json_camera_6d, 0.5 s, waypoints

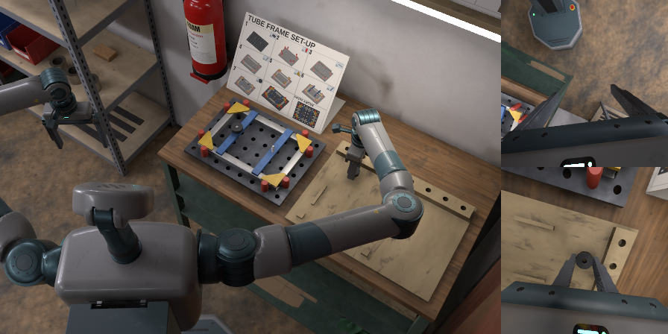R 348 12 1764, 2 56 82, 47 -73 49, 41. L -513 -72 1605, 2 57 82, -100 3 1, 128. Base. Camera 1510, -2 -56 -82
{"right": {"position": [0.348, 0.012, 1.764], "rotation": [-0.881, -0.379, 0.284, 0.473, -0.733, 0.489], "gripper": 0.041}, "left": {"position": [-0.513, -0.072, 1.605], "rotation": [0.018, 0.823, -0.567, -1.000, 0.026, 0.007], "gripper": 0.128}, "base": [0.000, 0.000, 0.000]}

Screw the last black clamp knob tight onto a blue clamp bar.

{"right": {"position": [0.314, -0.042, 1.699], "rotation": [-0.999, -0.011, 0.031, 0.027, -0.827, 0.562], "gripper": 0.031}, "left": {"position": [-0.513, -0.072, 1.605], "rotation": [0.018, 0.824, -0.566, -1.000, 0.027, 0.008], "gripper": 0.128}, "base": [0.000, 0.000, 0.000]}
